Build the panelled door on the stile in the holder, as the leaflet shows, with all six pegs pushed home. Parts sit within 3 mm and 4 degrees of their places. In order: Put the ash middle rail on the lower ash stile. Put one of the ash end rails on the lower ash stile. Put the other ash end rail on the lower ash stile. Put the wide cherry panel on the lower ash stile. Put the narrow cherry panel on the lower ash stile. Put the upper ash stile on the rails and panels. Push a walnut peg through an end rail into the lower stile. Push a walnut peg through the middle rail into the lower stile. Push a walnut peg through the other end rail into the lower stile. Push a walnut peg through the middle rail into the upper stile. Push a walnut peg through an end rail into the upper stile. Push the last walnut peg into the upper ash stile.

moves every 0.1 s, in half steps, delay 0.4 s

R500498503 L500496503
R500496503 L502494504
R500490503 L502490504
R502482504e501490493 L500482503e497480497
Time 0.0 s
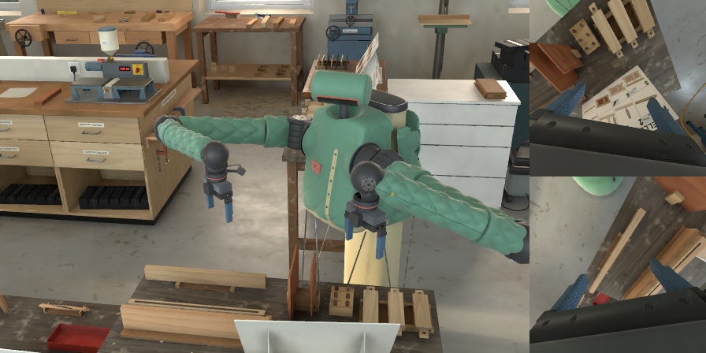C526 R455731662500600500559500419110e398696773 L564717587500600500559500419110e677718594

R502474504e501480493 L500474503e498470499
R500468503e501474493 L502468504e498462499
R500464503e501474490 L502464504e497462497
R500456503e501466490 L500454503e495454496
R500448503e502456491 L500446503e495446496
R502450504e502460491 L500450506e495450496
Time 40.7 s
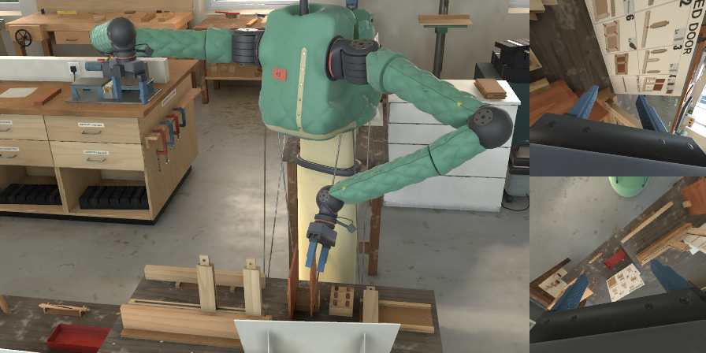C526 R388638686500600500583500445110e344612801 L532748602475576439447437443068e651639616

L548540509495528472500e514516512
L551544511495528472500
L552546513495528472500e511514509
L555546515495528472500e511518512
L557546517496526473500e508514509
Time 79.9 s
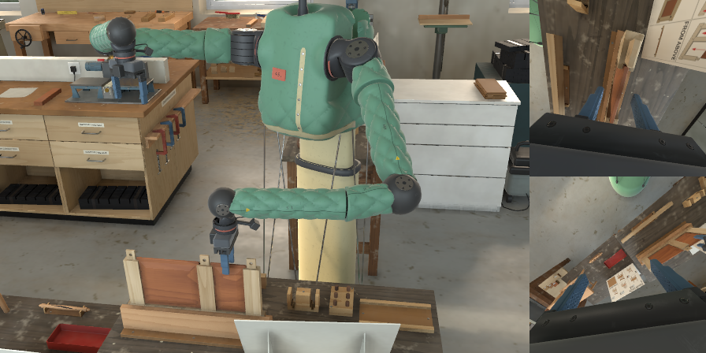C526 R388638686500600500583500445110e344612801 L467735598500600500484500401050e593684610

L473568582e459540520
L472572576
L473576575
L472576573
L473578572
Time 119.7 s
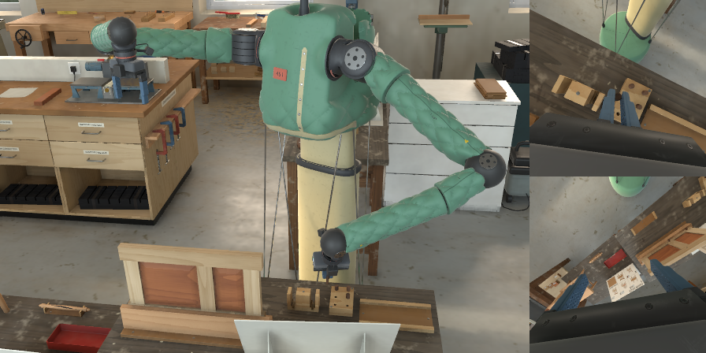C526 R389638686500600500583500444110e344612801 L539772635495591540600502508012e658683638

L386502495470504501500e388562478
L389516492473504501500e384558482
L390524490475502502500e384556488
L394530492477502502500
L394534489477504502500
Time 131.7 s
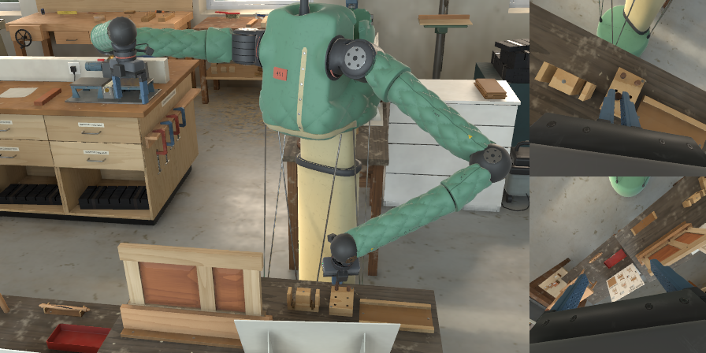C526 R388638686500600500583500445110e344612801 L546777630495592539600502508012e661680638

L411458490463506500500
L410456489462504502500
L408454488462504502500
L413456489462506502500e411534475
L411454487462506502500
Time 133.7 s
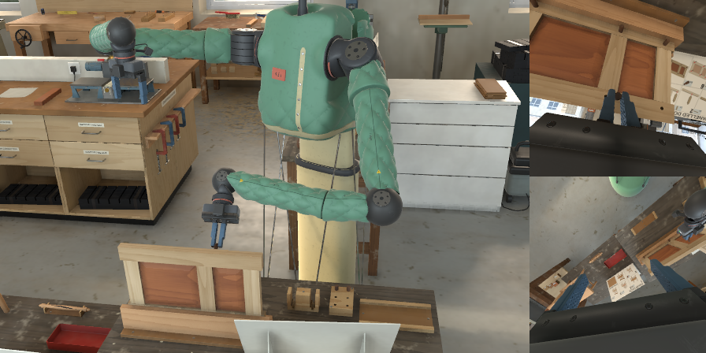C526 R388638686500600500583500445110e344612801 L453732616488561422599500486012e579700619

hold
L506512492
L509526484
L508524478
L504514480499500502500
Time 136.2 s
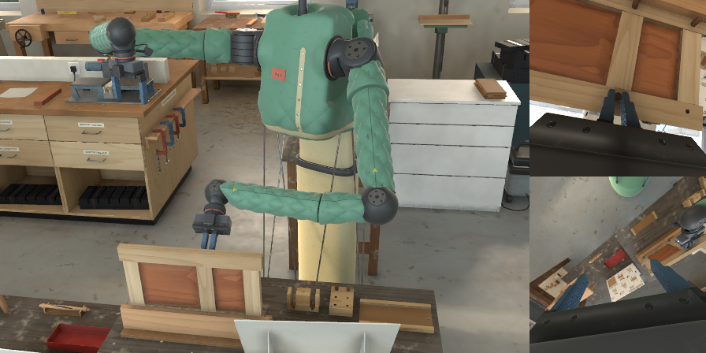C526 R388638686500600500583500445110e344612801 L450735604487557419599500485012e580699618

hold
hold
L504496501
hold
hold
hold
L503498500500500500519
Le490494497
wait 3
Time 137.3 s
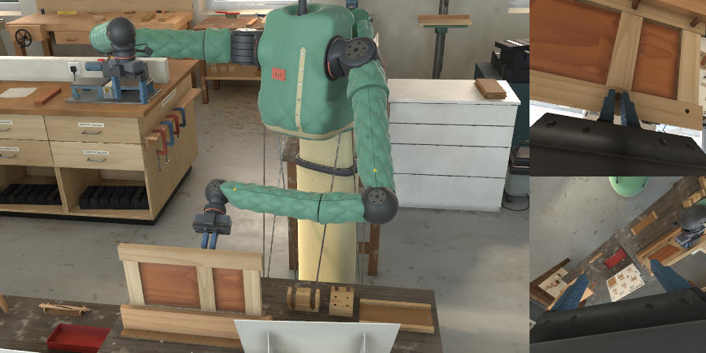C526 R388638686500600500583500445110e344612801 L450735604487557419599500485012e580699618

hold
L507494514
L512488539
L528496553508498499500
L556518548521496500500e536516510
L579538533533496499500e565512510
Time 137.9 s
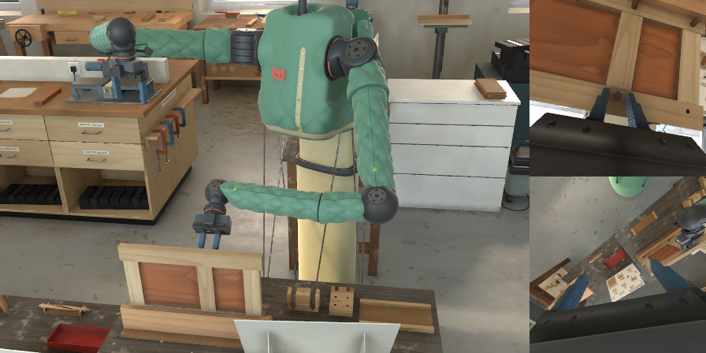C526 R388638686500600500583500445110e344612801 L450735604487557419599500485031e580698618

L590546524537496500500e579510512
L590548524538494498500e581510516
L590548524538494498500e582506517
L586546526540494500500e581500516
L589548525541494498500
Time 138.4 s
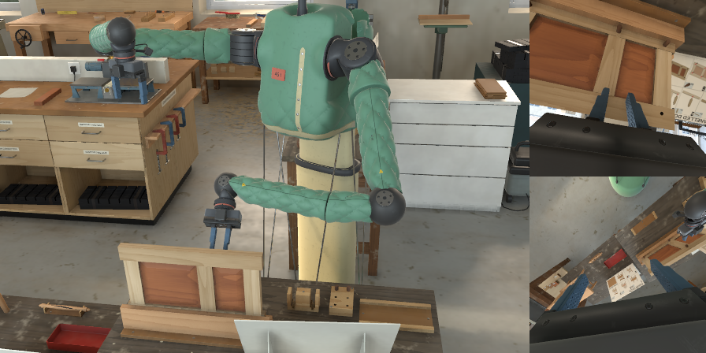C526 R388638687500600500583500445110e344612800 L462739615489569429599502487031e593702621

L587546527538496498500
L590546527538496498500
L590546527540494500500
L586544526540494500500e575478517
L587544527540496500500e574472515
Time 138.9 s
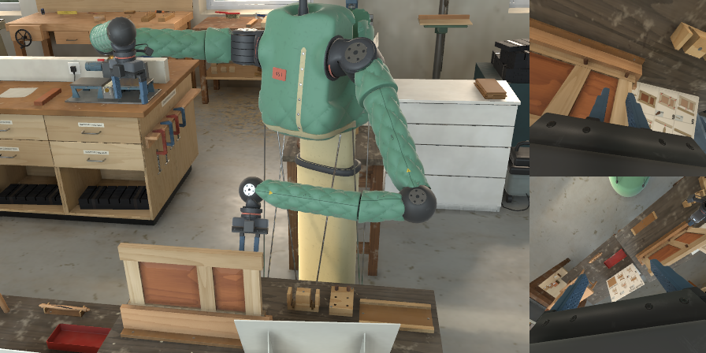C526 R388638687500600500583500445110e344612801 L484752622493590456600505493031e616701626

L587542527538496498500
L587542527538494498500
L587542527538494498500
L587542527538496498500
L587540527540496500500
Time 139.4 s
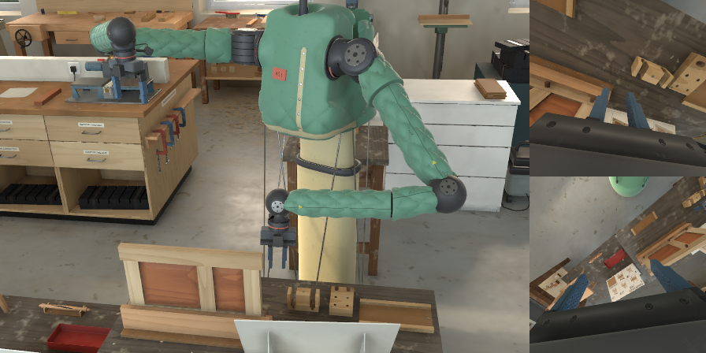C526 R388638686500600500583500445110e344612801 L507764629494599489600506499031e638695632

L585538527540494500500
L586538526538494498500
L585538527538496498500
L583536526538496498500
L573530522534496497500
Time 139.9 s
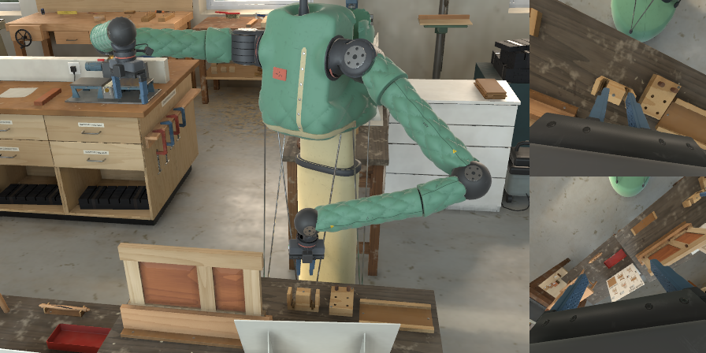C526 R388638686500600500583500445110e344612801 L529775636494597523600504506031e655687638

L557524519525496498500
L535514511516498500500
L518506507
L503498503
hold
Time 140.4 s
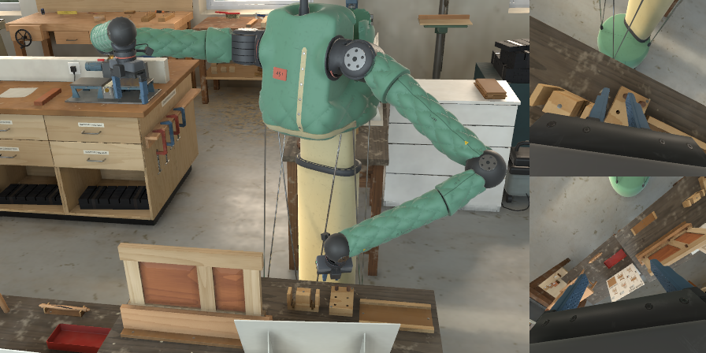C526 R389638686500600500583500445110e344612801 L549785642494585553599501511031e663683643

hold
hold
hold
L499498504
hold
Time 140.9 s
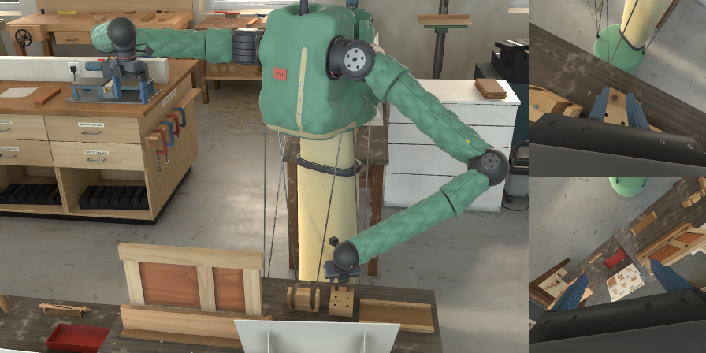C526 R388638686500600500583500445110e344612801 L552786643493582557599500511031e664683643

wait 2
L500514500500500500495
L498530499
L499536502e477526496
L500530500
L499518502
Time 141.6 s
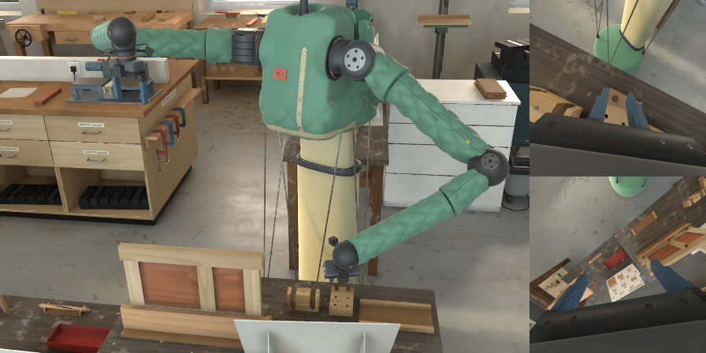C526 R388638686500600500583500445110e344612801 L552786644493582557599500511031e664683643

hold
hold
hold
L502498501501500498475
hold
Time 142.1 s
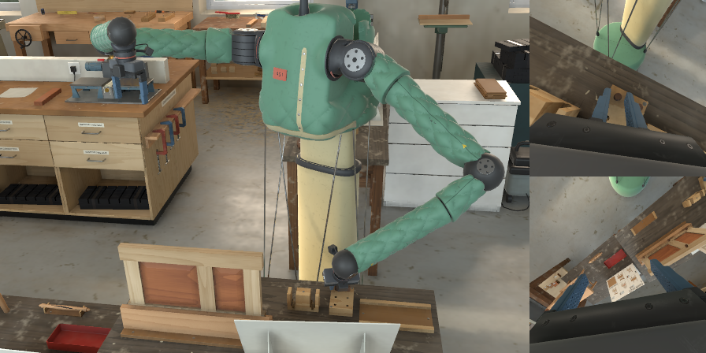C526 R388638686500600500583500445110e344613801 L552794643493582557599500511026e661687643

hold
hold
hold
hold
L500484503
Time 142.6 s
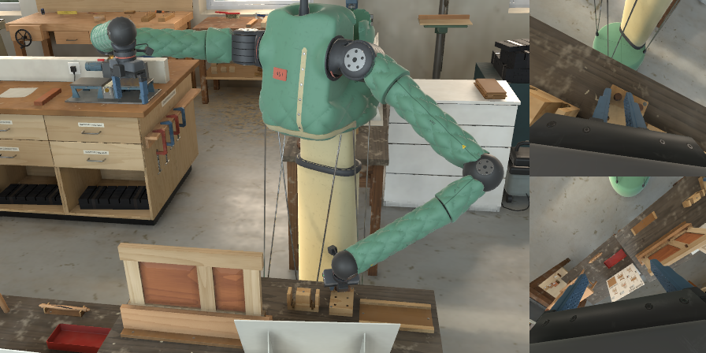C526 R388638686500600500583500445110e344613801 L552794643494582557599500511012e661687643

L500462503
L497444500496500502500
L493438499492502501500
L485444496484502500500
L475456489473504501500
L468466486465504501500
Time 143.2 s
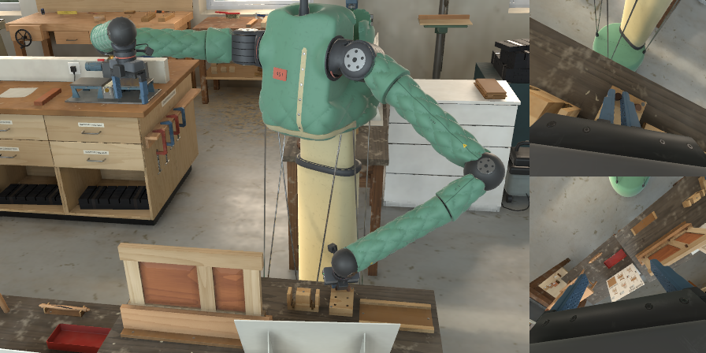C526 R388638686500600500583500445110e344613801 L552789643494582557599500511012e663684643

L465468483462506502500
L465468483465506501500
L463468482463504500500
L462466480462504502500
L459464481462506502500
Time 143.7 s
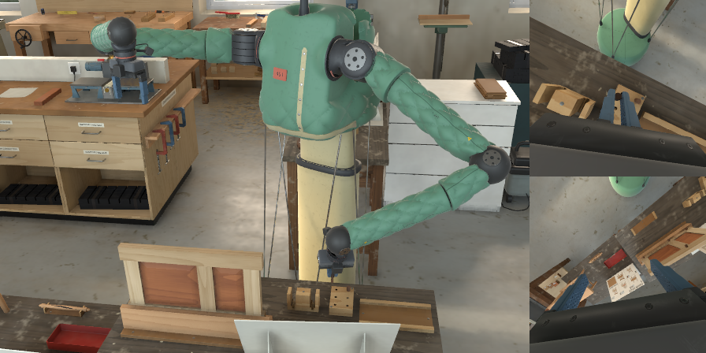C526 R388638686500600500583500445110e344613801 L546778640495592538600502508012e664679640

L459462481462506502500
L456460478462504502500
L454458474462504502500
L450458473462504502500e455528482
L445456472462504502500
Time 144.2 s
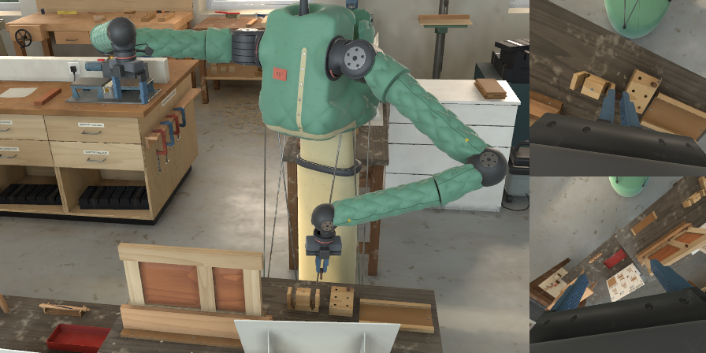C526 R388638686500600500583500445110e344613801 L536770635495600507600505502012e660682638

L439452469462506502500
L435448466462506502500
L433446464462504502500
L431446467462504502500e426530476
L428444468462506502500
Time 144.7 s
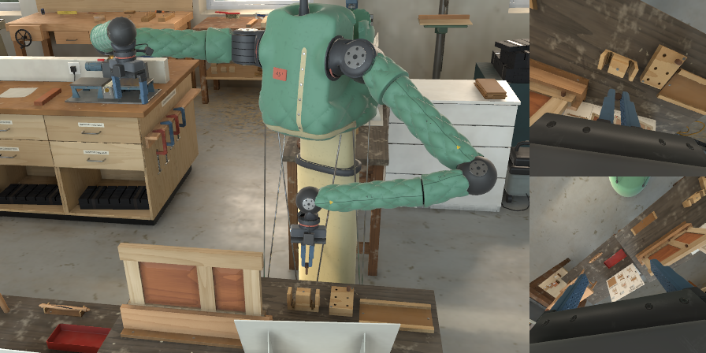C526 R388638686500600500583500445110e344613801 L523759627494596473600505496012e649689635

L426442466462506502500
L431444470463504503500
L434442473463504503500
L435442474463504500500e423512476
L443450478467504501500e432506479
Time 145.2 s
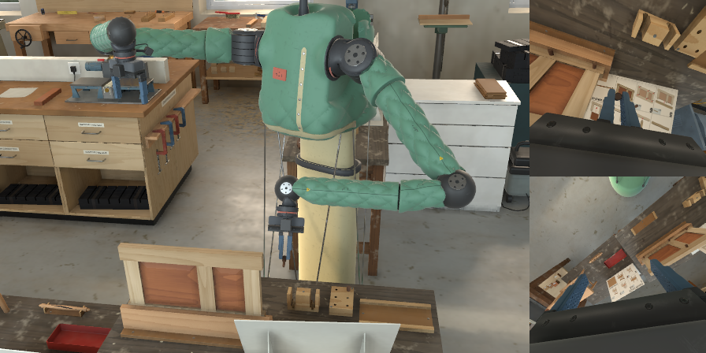C526 R388638686500600500583500445110e344612801 L504746618491582443599504490012e632696629

L453460484475504502500e446504483
L472472489483502501500
L490488497
hold
hold
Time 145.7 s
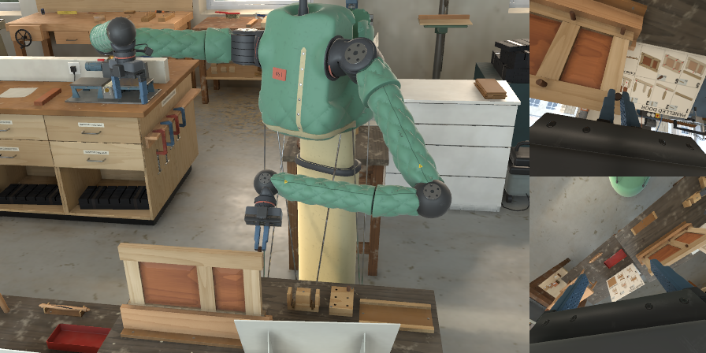C526 R388638686500600500583500445110e344612801 L488732610488561422599501486012e616699624

hold
hold
L503498500
L506498500
hold
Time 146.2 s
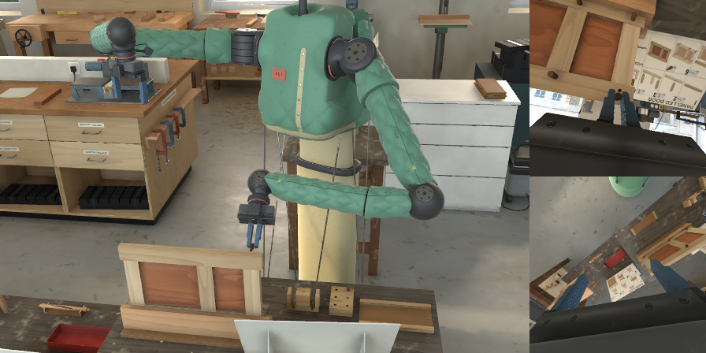C526 R388638686500600500583500445110e344612801 L485730610488557419599500485012e614699624

hold
hold
L508514491499502502500
L511528483
L510526482
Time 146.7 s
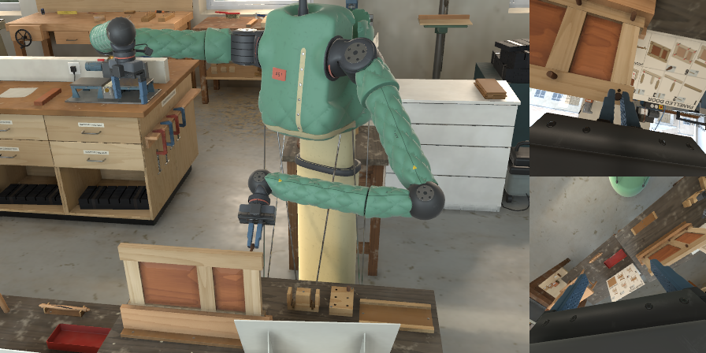C526 R388638686500600500583500444110e344613801 L485730609488557419599500485012e614699624

L504512485
L500502484
L500498484
L499496486
L500496487e494490492
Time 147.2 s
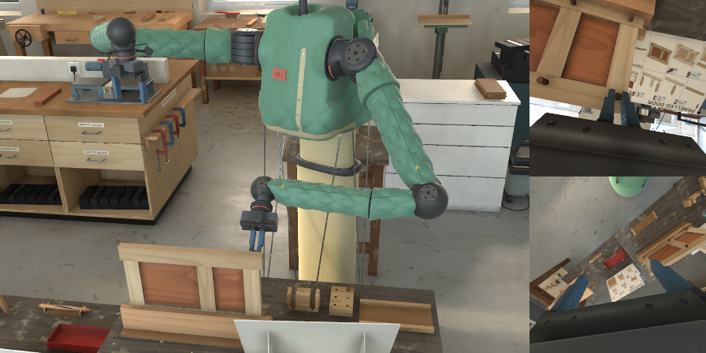C526 R388638686500600500583500445110e344613801 L486735606487557419599500484012e617699625

L500498487
L502498486
L502498486
L500496484
L500496484
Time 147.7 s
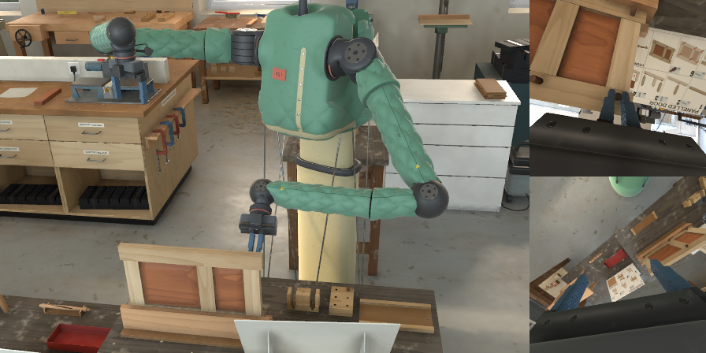C526 R388638686500600500583500445110e344612801 L486735602487557419599500484012e617697624

L500498484
L500498487
L502498488
hold
hold
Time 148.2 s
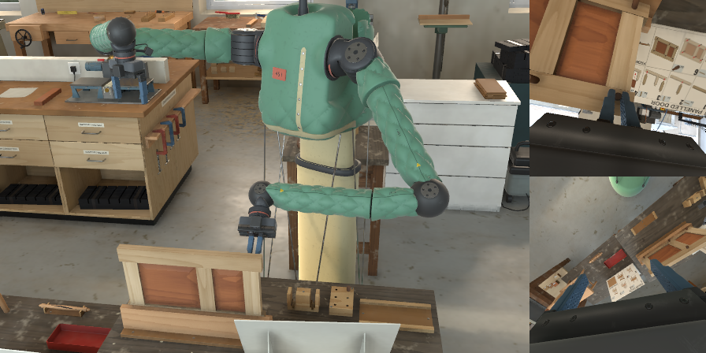C526 R388638686500600500583500445110e344612801 L485735598487557419599501484012e617697623

L504498498
L505498504
L505498510
L505498512
hold
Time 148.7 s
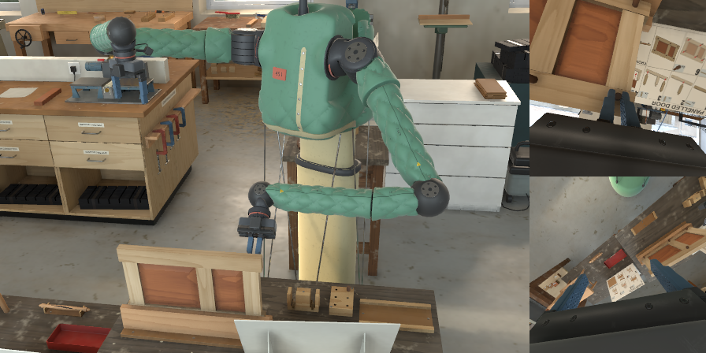C526 R388638687500600500583500445110e344612801 L485735597487557419599501484012e617697623

L503498505
hold
hold
hold
L503498500500502500519
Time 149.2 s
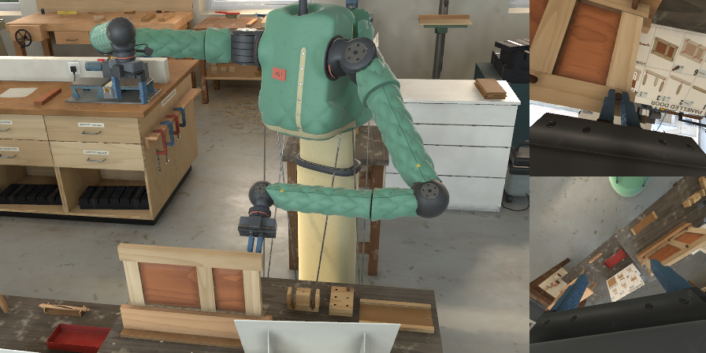C526 R388638687500600500583500445110e344612801 L485735599487557419599500484012e617697624

hold
hold
hold
L505496507
L508492528e493502499
L517490548503498500500e496506502
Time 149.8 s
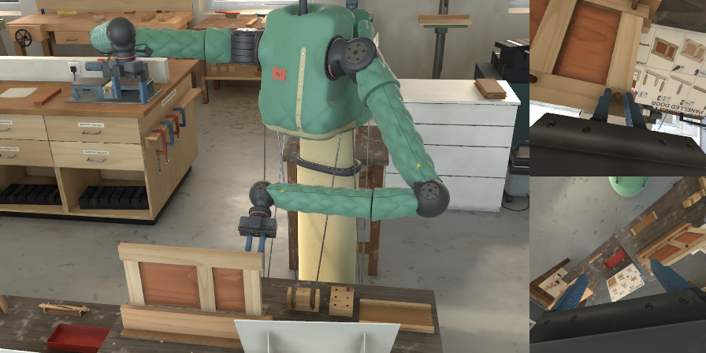C526 R388638686500600500583500445110e344612801 L485735599486557419599500483031e617697624

L535506551516498500500e516504509
L553528543527496499500e538500514
L567544533535494499500e552492516
L568548529538494498500e555488515
L569550527540494500500e558484515
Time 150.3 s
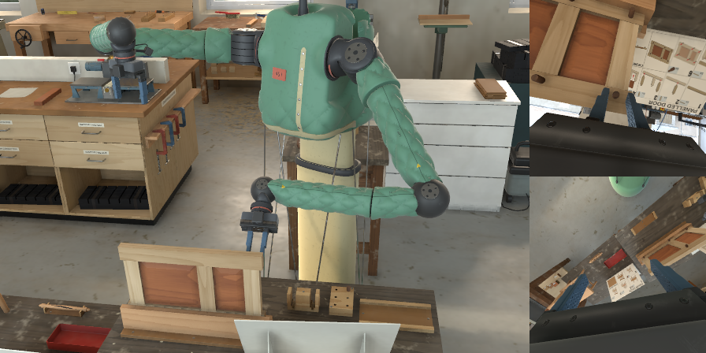C526 R388638686500600500583500445110e344612801 L488735607487560421599501484031e619698625

L568548529540496500500
L568546529538496498500
L568546529539496497500
L566546530538494498500
L566544530538494498500
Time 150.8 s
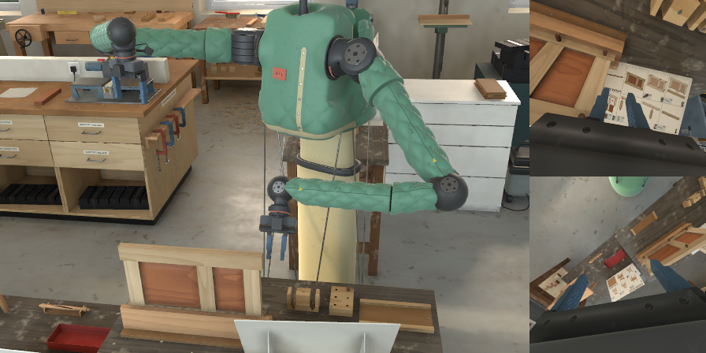C526 R388638686500600500583500445110e344612801 L505747615490583444599505490031e635694629

L568544531541494498500
L565542529540496500500e543466508
L566544530538496498500
L566544530538496498500
L565542532538494498500
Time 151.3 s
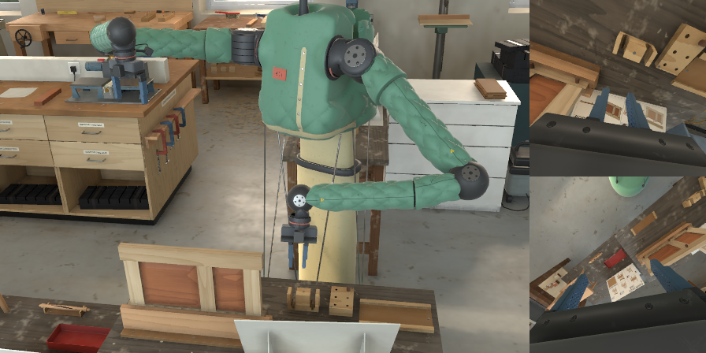C526 R388638686500600500583500445110e344612801 L521759623493597475600506496031e650687634

L565540532538494498500
L565538532540496500500
L565540532541496498500
L566538530539494497500
L562538532538494498500
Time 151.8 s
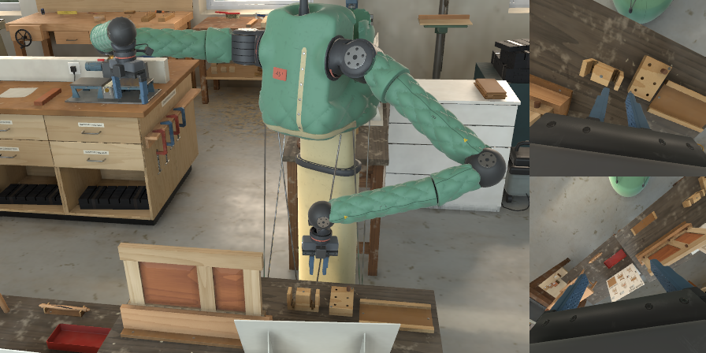C526 R388638686500600500583500445110e344612801 L538771630494599509600505503031e661679638

L563536530538496498500
L560534528535496499500
L549526523530496499500
L534518519521498500500
L517508511511500499500
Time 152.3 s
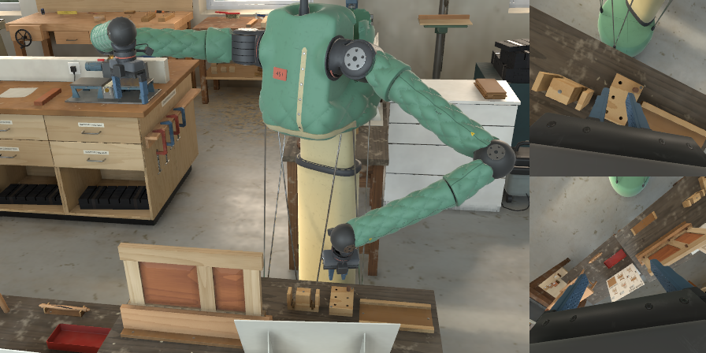C526 R388638686500600500583500445110e344612801 L555782638494590543600502509031e668675642

L506500505
hold
hold
hold
hold
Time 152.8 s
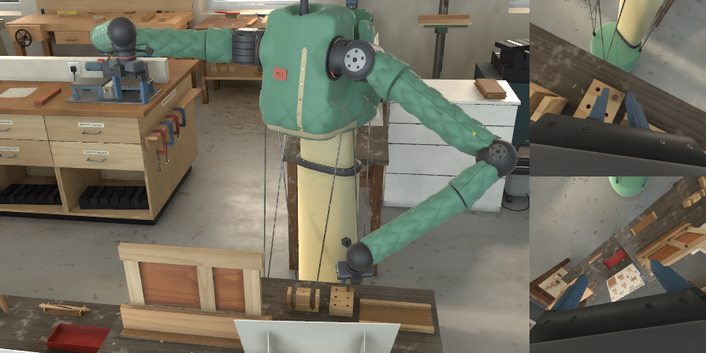C526 R389638686500600500583500445110e344612801 L562786642493582557599501511031e669675643

L497498503
hold
L499496504
L500496503
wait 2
L499514502500500500495
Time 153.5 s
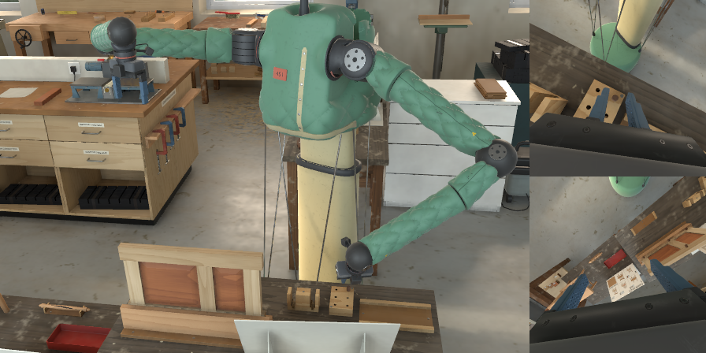C526 R389638686500600500583500445110e344612801 L562786642494582557599500511031e669676643

L499532502
L499540502
L500534500
L499518502
L502504501
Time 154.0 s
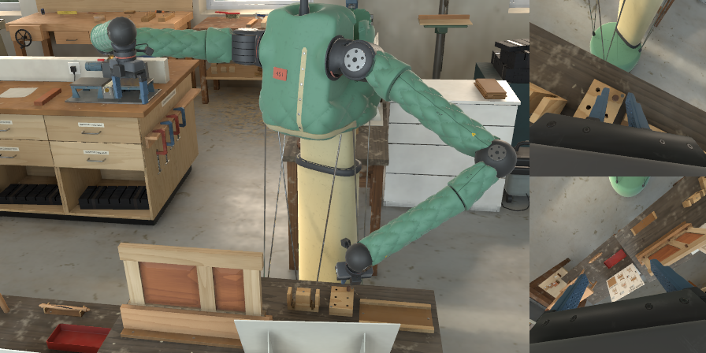C526 R389638686500600500583500445110e344612801 L562789642493582557599501511026e668678644

hold
hold
L500498503500498500475
hold
hold
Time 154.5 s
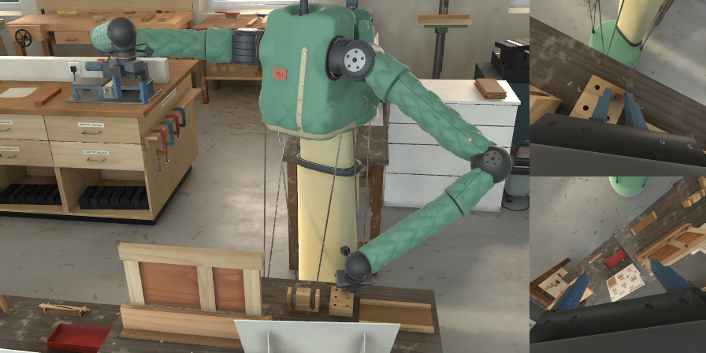C526 R389638686500600500583500445110e344612801 L562794642494582557599500511026e667681644

hold
L499492502
L499472502
L497450500
L484438500496502499500e500476484
L463436500492502501500
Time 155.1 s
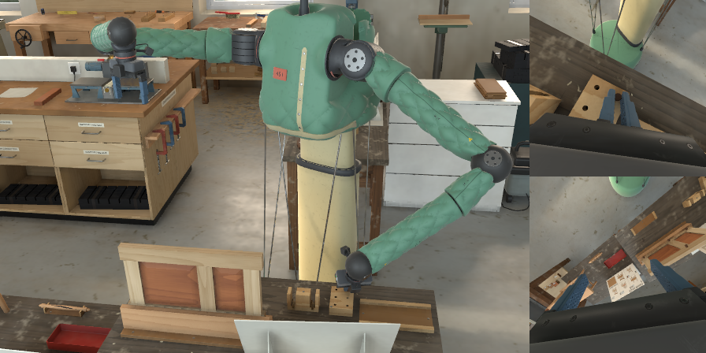C526 R388638686500600500583500445110e344612801 L562794642493582557599500512012e667681644

L433444498486502501500
L408456498482502500500
L393460496479504500500
L392462495476504501500
L392462495475502502500
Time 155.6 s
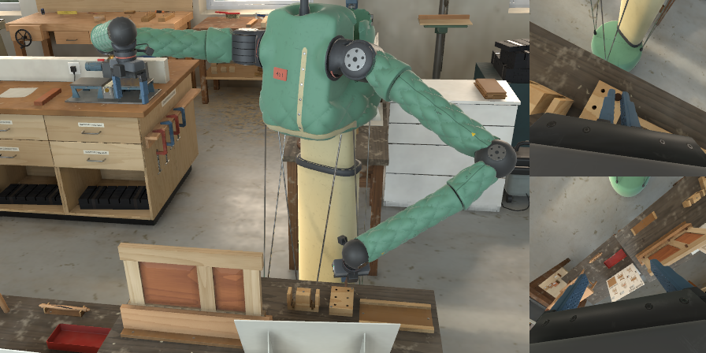C526 R389638686500600500583500444110e344612801 L557782641494584553599501511012e667676641

L395464494475502502500
L392462495475504502500
L393464493476504501500
L391464492475504502500e400542470
L394466492473502501500
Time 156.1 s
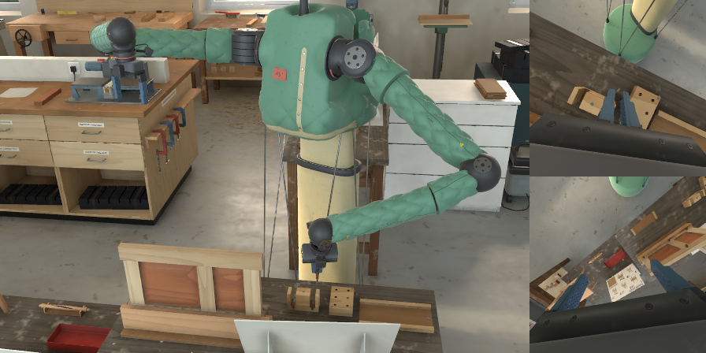C526 R388638686500600500583500445110e344612801 L530772639494593535600503508012e651687635

L390466490472504502500
L393466490472504502500
L394468489472504502500
L391468489470504501500
L394470489470504501500e378514480
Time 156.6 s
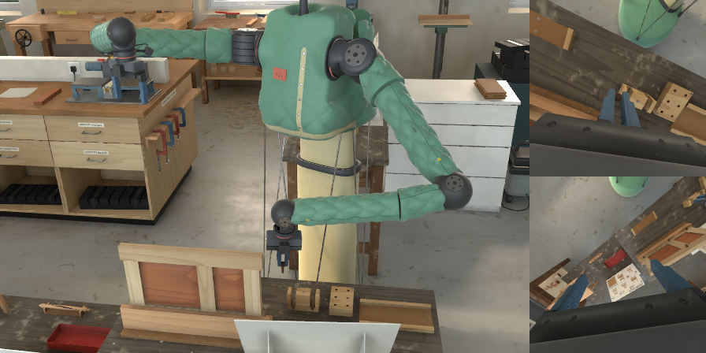C526 R388638686500600500583500445110e344612801 L501763636495599513600505504012e627698628

L393470487467504501500e376508482
L392470485466504503500e375504486
L390468488466504503500e374502490
L393466487466504503500e376496494
L394466489466504503500e376490497
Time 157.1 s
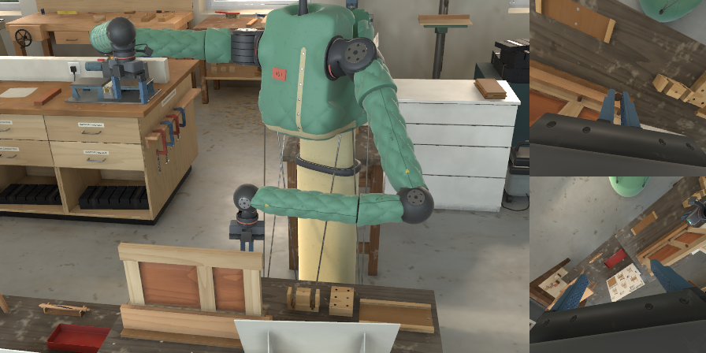C526 R388638686500600500583500445110e344612801 L472756633495599488600505499012e598703623

L391464489466504503500
L393462490465506501500
L391460492465506501500e376476507
L391460492465506501500e379470510
L391458492466504503500e379466515
